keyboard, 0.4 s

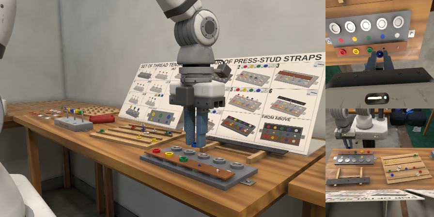R 67 139 526, -1 100 0, 68 1 -73, 18. Camera 212, 0 13 99, 100 2 0

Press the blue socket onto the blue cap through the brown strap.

> d4 f5 s9 x18
